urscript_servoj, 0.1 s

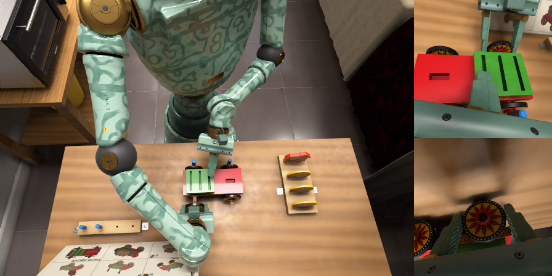R joints 54 31 -64 49 125 -115 81, 431 -273 37, -49 30 -82, -52 -85 0, 63. L joints 25 1 -73 93 6 -61 55, 373 -169 90, 57 -56 -60, -70 -72 0, 0. Torso joints 380. Base. Camera 558 -325 885, -34 25 -91, 56 83 1
servoj([0.9400, 0.5375, -1.1248, 0.8477, 2.1788, -2.0145, 1.4143]) # right
rq_move(110) # right
servoj([0.4310, 0.0259, -1.2664, 1.6155, 0.0970, -1.0589, 0.9581]) # left
rq_move(255) # left
set_torso([0.380])
set_base([0.000, 0.000, 0.0000])

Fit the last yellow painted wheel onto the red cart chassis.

servoj([0.9248, 0.5528, -1.1282, 0.8938, 2.1943, -2.0151, 1.4439]) # right
rq_move(133) # right
servoj([0.4338, 0.0217, -1.2682, 1.5905, 0.1118, -1.0616, 0.9543]) # left
set_base([0.000, 0.000, 0.0002])
